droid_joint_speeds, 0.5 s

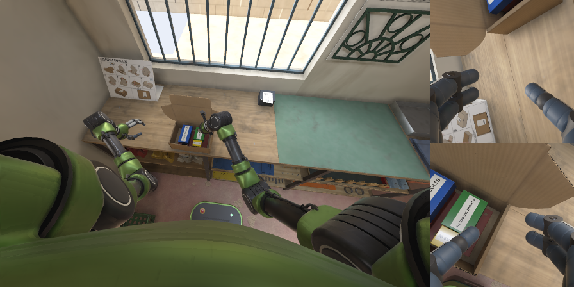R joints -33 15 98 24 -83 80, 576 108 228, 61 7 -79, 46 -84 28, 52, tips 0 -35 146, 12 34 146, -12 34 146. L joints 47 17 91 9 -107 -72, 518 513 205, 65 -37 -66, -58 30 -75, 52, tips 0 35 146, 12 -34 147, -12 -34 147. Torso joints 738. Base. Camera 97 11 925, 46 6 -88, 12 -99 0

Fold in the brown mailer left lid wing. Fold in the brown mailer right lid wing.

[0.35, -0.03, -0.06, 0.14, -0.12, -0.76, 0.59, 0.000, 0.000, 0.000, 0.000, 0.000, 0.000, 0.000, 0.000, 0.000, -0.11, 0.05, -0.24, 0.54, 0.01, 0.93, 0.58, 0.000, 0.000, 0.000, 0.000, 0.000, 0.000, 0.000, 0.000, 0.000, 0.000, 0.000, 0.000, 0.000]
